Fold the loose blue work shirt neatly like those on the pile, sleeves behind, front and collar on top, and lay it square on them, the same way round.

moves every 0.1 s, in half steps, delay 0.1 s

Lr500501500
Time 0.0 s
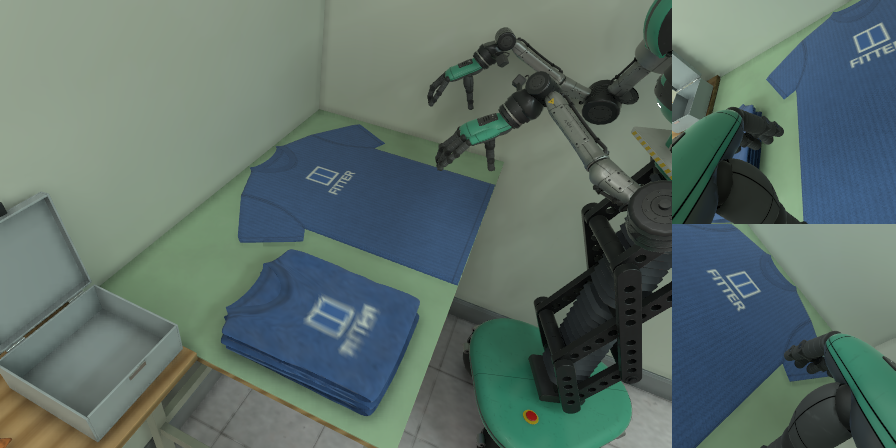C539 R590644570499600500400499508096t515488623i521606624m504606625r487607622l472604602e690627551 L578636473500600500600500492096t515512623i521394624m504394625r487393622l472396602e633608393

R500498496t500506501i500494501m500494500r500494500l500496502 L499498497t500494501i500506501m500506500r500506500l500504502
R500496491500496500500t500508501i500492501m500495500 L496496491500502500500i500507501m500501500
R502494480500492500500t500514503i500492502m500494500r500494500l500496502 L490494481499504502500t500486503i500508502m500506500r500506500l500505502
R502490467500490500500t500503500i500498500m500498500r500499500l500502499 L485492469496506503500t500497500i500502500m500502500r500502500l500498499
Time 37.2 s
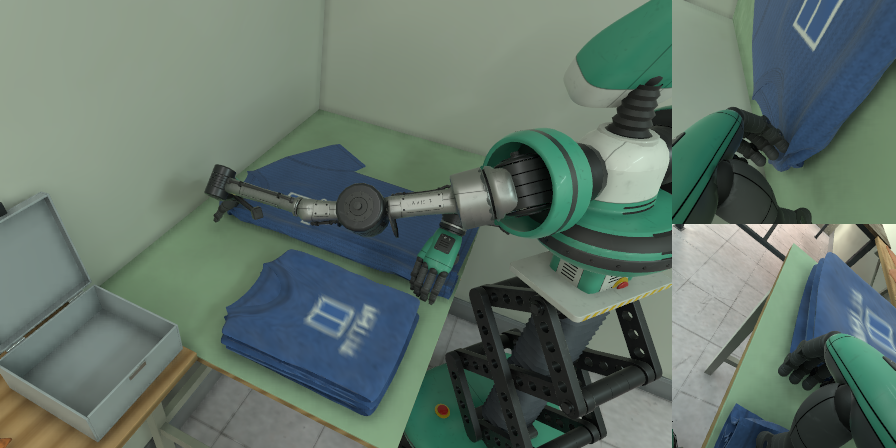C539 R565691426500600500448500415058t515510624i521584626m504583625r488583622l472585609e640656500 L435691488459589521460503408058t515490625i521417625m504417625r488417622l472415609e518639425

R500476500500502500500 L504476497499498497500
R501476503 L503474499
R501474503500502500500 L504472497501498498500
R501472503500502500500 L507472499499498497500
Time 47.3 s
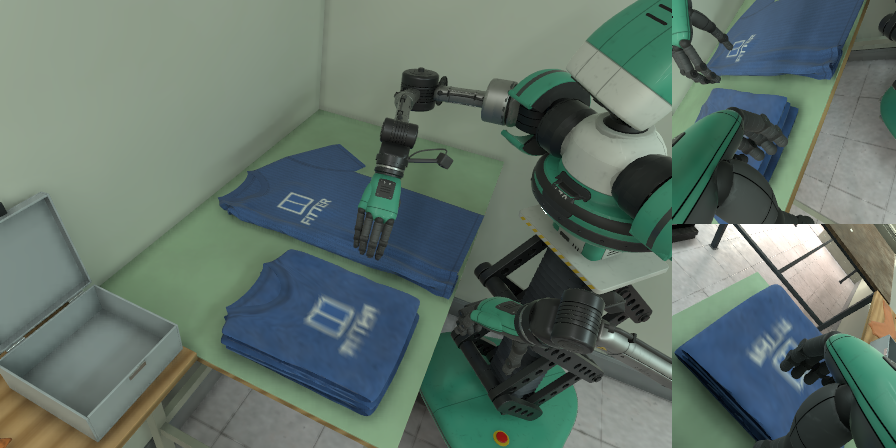C539 R528660431494600502478501403073t515503624i521590626m504591625r488591622l472592608e557620535 L572660368500600499539499408073t515497625i521409625m504409625r488409622l473411609e654642329

R456500576502506505500 L490500584502516501500
R458502577503504504500 L493502583500516500500
R458500580503504504500 L496502582500516500500
R458500580502506505500 L496502582502516501500
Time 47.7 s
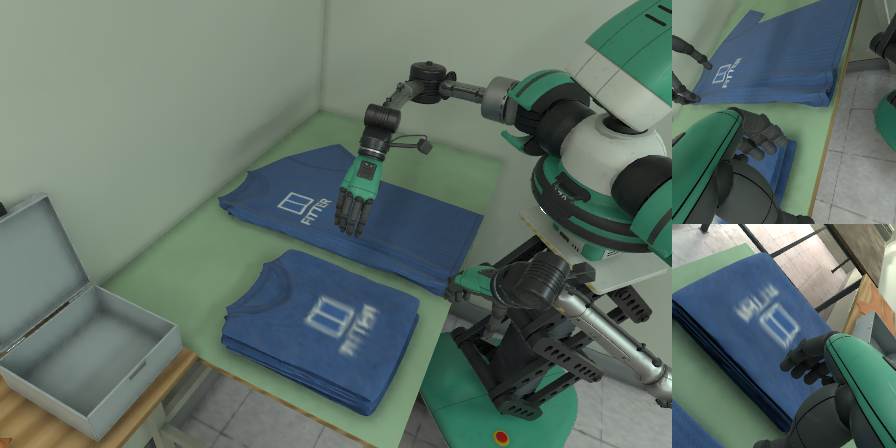C539 R518661448491600504474501403073t515503624i521590626m504591625r488591622l472592608e563619545 L570661386500600499528499404073t515497625i521409625m504409625r488409622l473411609e643648333

R458502580502506505500 L499502581502516501500
R459502578503504504500 L500502582502516501500
R459502578503504504500 L502504583502516501500
R461502579502506505500e528488527 L503504582502514501500
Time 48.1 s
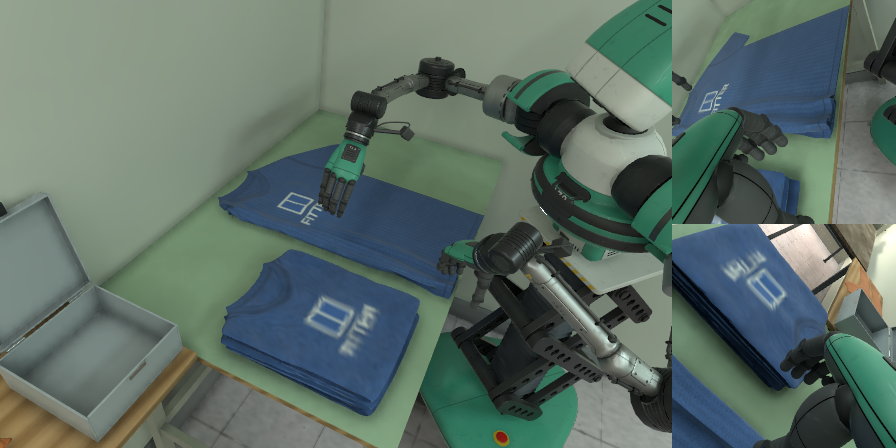C539 R509661465488599505470501404073t515503624i521590626m504591625r488591622l472592608e570619553 L569662404500600500516500401073t515497625i521409625m504409625r488409622l473411609e632652339

R461500579503506506500 L506504581500516500500
R461500579503504506500 L509502580500516500500
R461504579503504506500 L510504581502516501500
R461504584503506506500 L512504582502514501500
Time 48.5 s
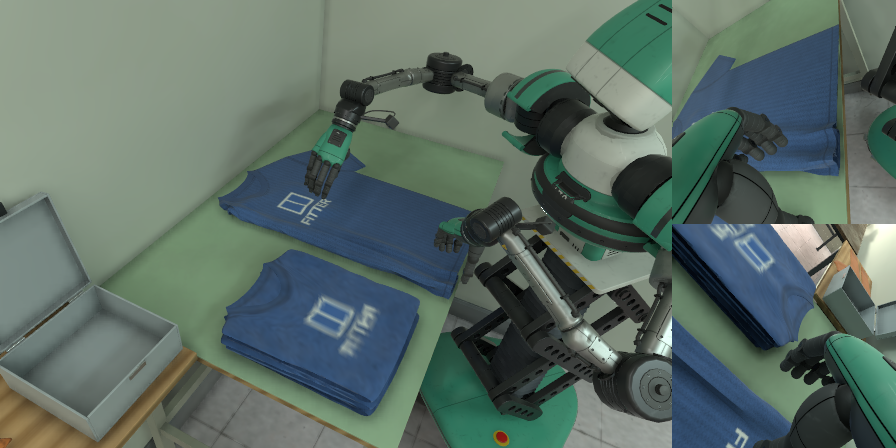C539 R501661482484598507467502406073t515503624i521590626m504591625r488591622l472592608e576617558 L570663421500600499504499400073t515497625i521409625m504409625r488409622l473411609e621654347

R463506584502506508500 L517504582500514500500
R464506585502504508500 L521504582500516500500
R463508587502504508500 L524506581502516501500
R464510585502504508500 L528508582502516501500
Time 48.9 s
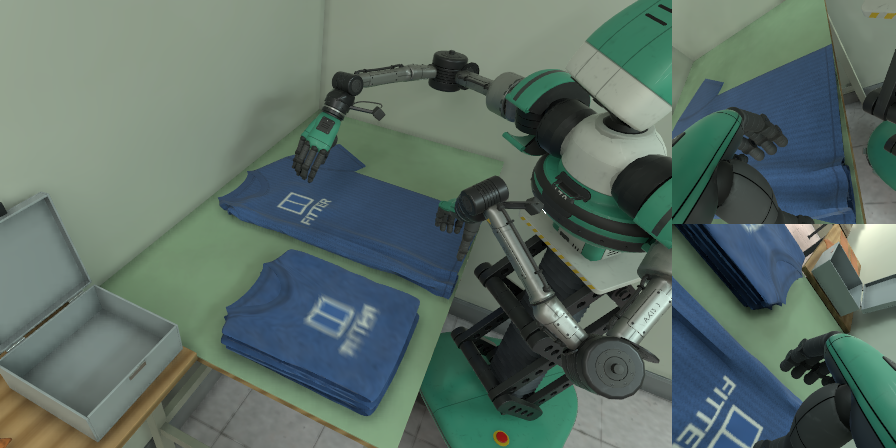C539 R492663500479597510464501407073t515503624i521590626m504591625r488591622l472592608e580617561 L573664439500600499493499400073t515497625i521409625m504409625r488409622l473411609e612656357

R464512585502506508500 L529508580502516501500
R465514584502506508500 L531510581502516501500
R465514584502504508500 L530512578502514501500
R467518580502504508500 L531512576500514500500
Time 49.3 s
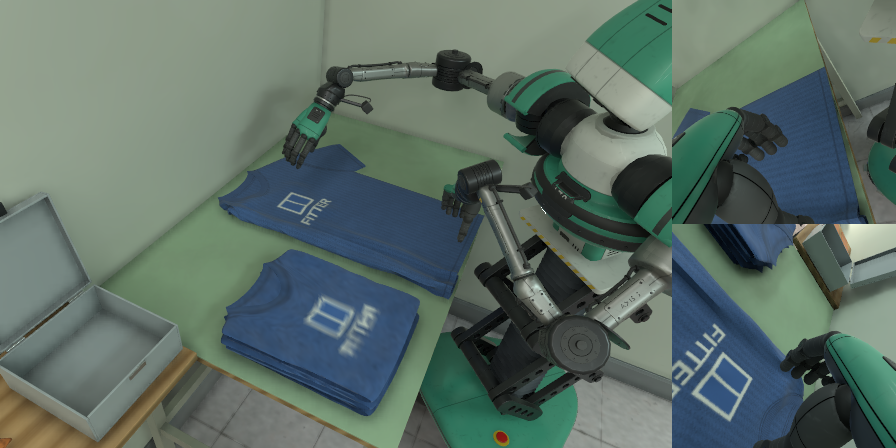C539 R484665518474596512460500408073t515503624i521590626m504591625r488591622l472592608e582617563 L579666456500600500481500402073t515497625i521409625m504409625r488409622l473411609e606658369

R467518577502504508500 L533514573500516500500
R467520573504504509500 L534518571502516501500
R470522568504506509500 L531520567502516501500
R472528560502504508500 L528524561503512499500
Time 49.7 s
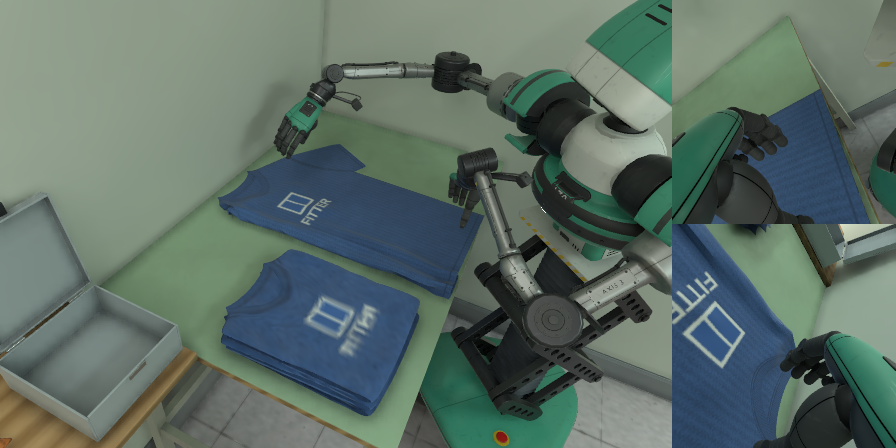C539 R477669535468594514458500409073t515503624i521590626m504591625r488591622l472592608e582618562 L586670472500600499470499405073t515497625i521409625m504409625r488409622l473411609e602658380

R473532554501504507500e483506489 L527530554503510499500e491496529
R477538542 L523538545502508501500e484482512
R481538535500502504500 L520542534e481474501
R487538525 L516540525500502500500e483476498
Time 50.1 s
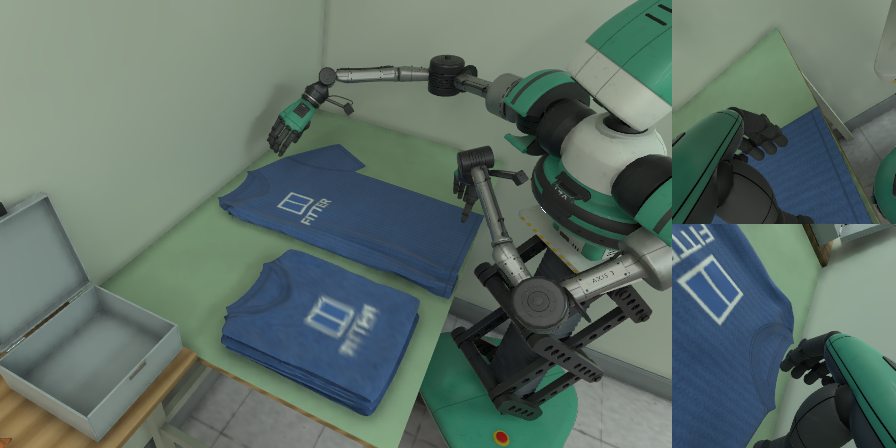C539 R471676547465592516455498411073t515503624i521590626m504591625r488591622l472592608e578620560 L592676484500600500462500407073t515497625i521409625m504409625r488409622l473411609e599657387

R491530520500502504500 L513532518500502500500e485478499
R493518512 L508520514e489482499
R495510509 L505512507503502499500e492486498
R498504504 L504506502
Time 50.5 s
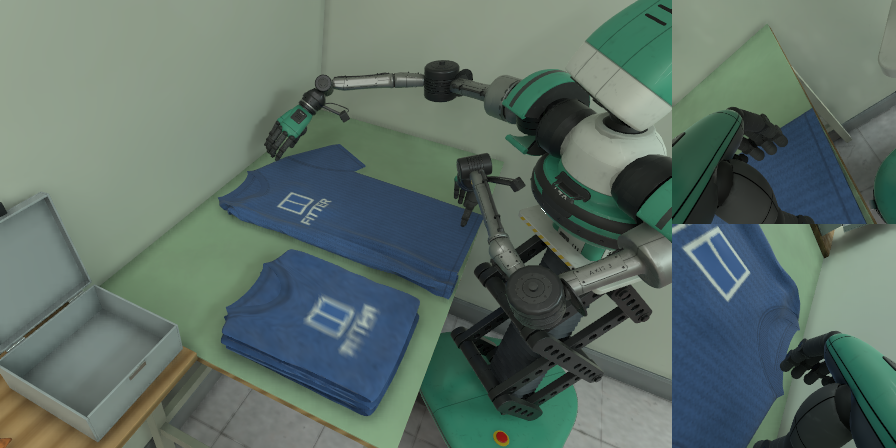C539 R468682551463591516454497411073t515503624i521590626m504591625r488591622l472592608e576623557 L594683489500600499461499408073t515497625i521409625m504409625r488409622l473411609e596652388

R500502500
hold
L500498500
hold
hold
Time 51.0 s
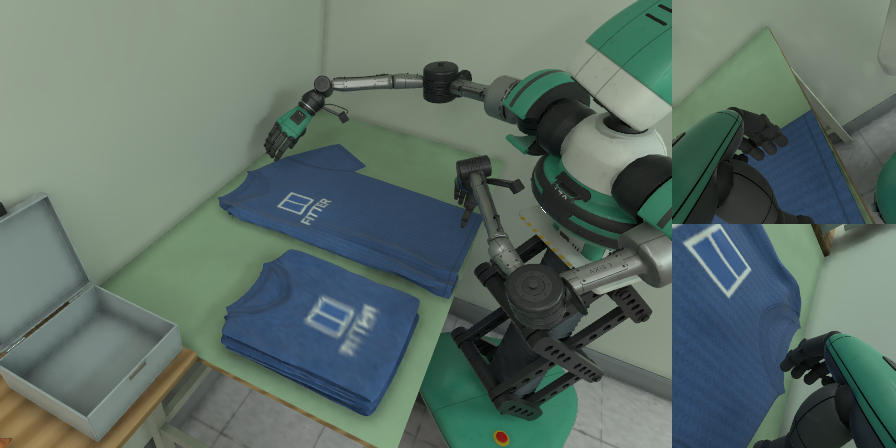C539 R468683552463591516454497411073t515503624i521590626m504591625r488591622l472592608e575623557 L595684489500600500460501408073t515497625i521409625m504409625r488409622l473411609e595651387

R501498498
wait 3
R499508502 L500508500e496494498
R498516504 L500518500e495492497
R497524505 L497524501
R496530507 L497528501499500502500
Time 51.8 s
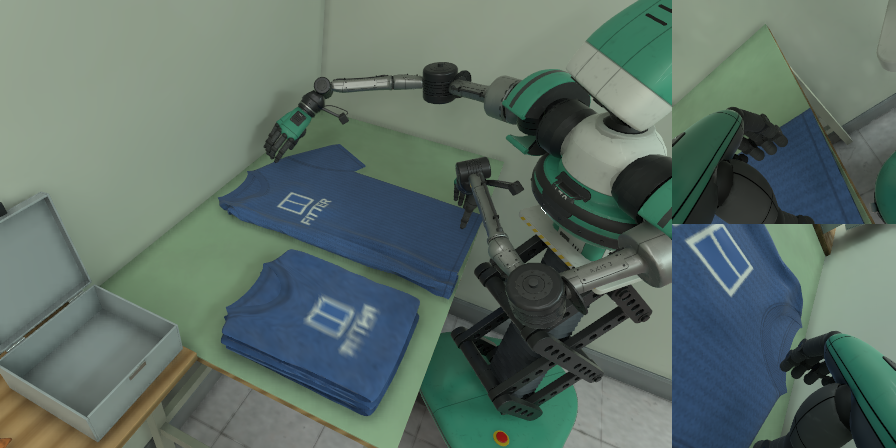C539 R468685552463591516454497411073t515503624i521590626m504591625r488591622l472592608e575624556 L595686489500600500460500408073t515497625i521409625m504409625r488409622l473411609e595651387

R496532507 L497530501
R496530507 L500530500
R497528505 L500526500
R498522504 L500520500
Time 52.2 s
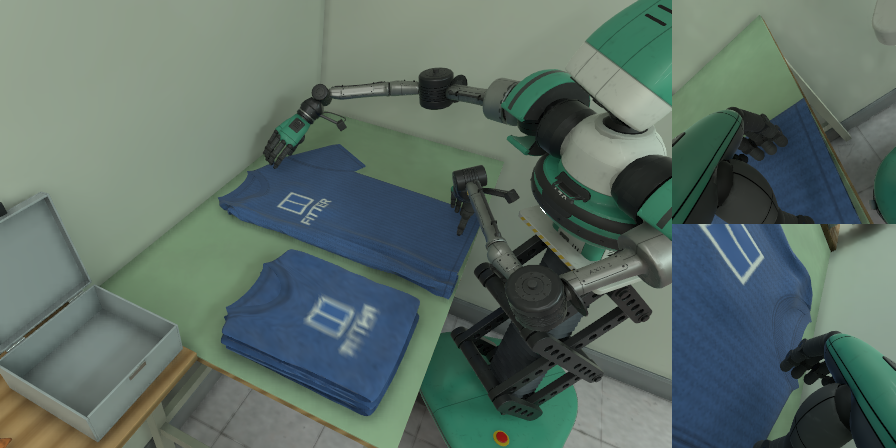C539 R467691553463591516454497411073t515503624i521590626m504591625r488591622l472592608e572627553 L594692489500600500460500408073t515497625i521409625m504409625r488409622l473411609e596652387

R499512502 L500512500
R501502503499500502500
hold
L500498500
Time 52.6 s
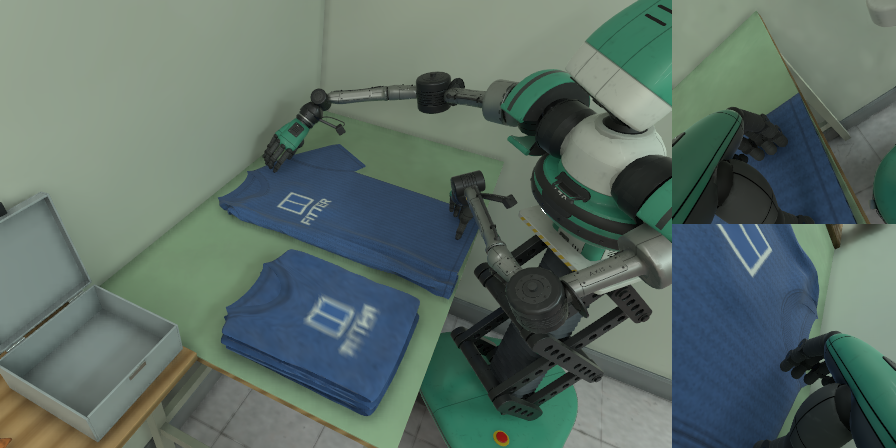C539 R466694554462591515454496411073t515503624i521590626m504591625r488591622l472592608e571629552 L594695489500600500460500408073t515497625i521409625m504409625r488409622l473411609e597654387

hold
hold
hold
L500498500
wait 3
R500502500 L500500500
R500504500 L500504500
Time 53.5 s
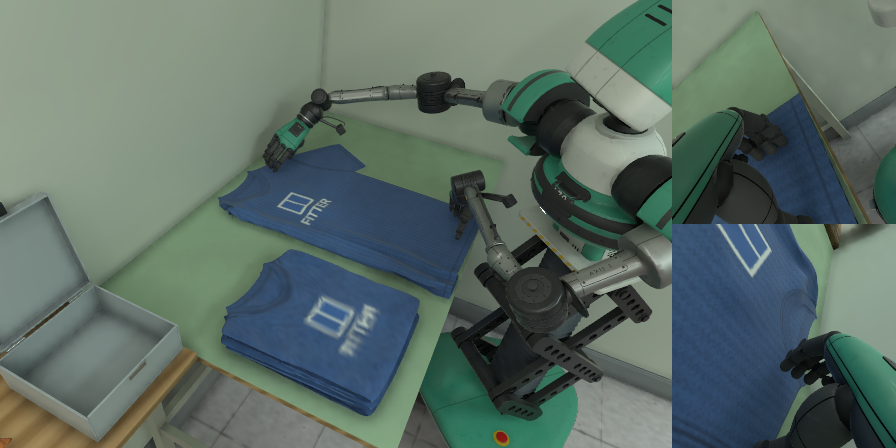C539 R467694554462591515454496411073t515503624i521590626m504591625r488591622l472592608e571629552 L594695489500600500460500408073t515497625i521409625m504409625r488409622l473411609e597653387

R501506498 L501506498
R501508498 L501508498
R501508498 L500508500
R500508500 L500506500
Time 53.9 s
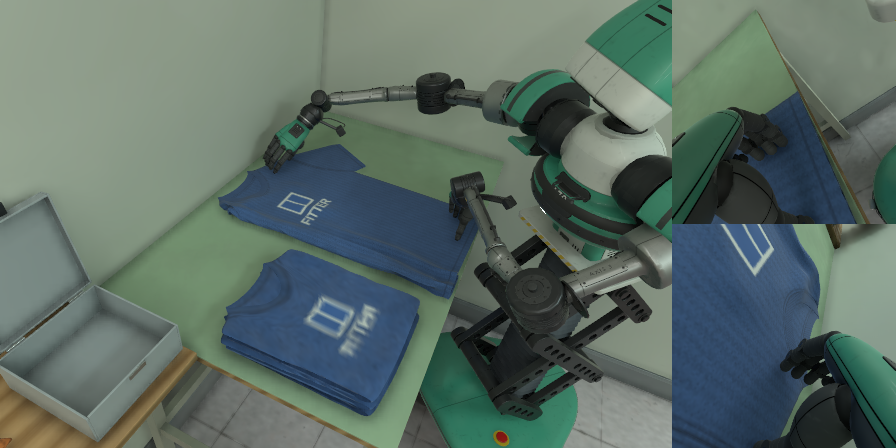C539 R467696554462591515454496411073t515503624i521590626m504591625r488591622l472592608e571630551 L594696489500600500460500408073t515497625i521409625m504409625r488409622l473411609e597654387

R500508500 L500506500
R500508500 L500508500
R500508500
hold
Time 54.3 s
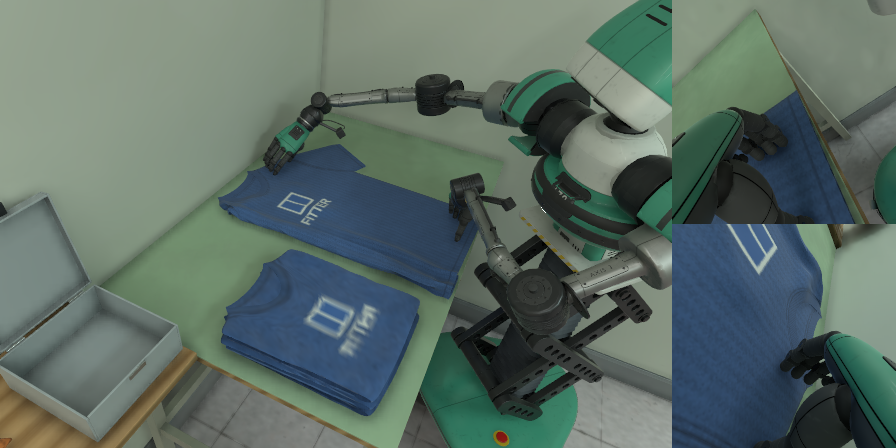C539 R467697554462591516454496411073t514502624i520590626m504591625r488591622l472592608e571630551 L594697489499600501460500408073t515497625i521409625m504410625r488409622l473411609e597654387

R499508502i501500500 Lt501500499
Rt502501500
Ri501501499
Rt503502500
hold
